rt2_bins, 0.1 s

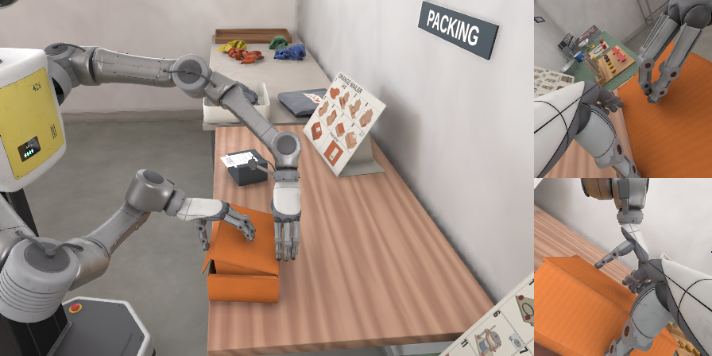R 622 -77 104, 39 3 -92, 92 5 40, 104, tips 9 -11 132, 25 113 135, 7 113 136, -12 113 132. L 749 -54 93, -3 -2 -100, -18 98 -1, 104, tips 8 12 132, 24 -113 134, 6 -113 135, -11 -113 131. Base. Camera 806 -876 756, -10 86 -51, 99 12 1

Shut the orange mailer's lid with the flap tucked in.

0 133 128 130 127 133 128 30 128 128 128 128 128 128 128 128 128 128 128 128 128 128 128 128 128 128 25 128 127 128 128 130 128 128 128 128 128 128 128 128 128 128
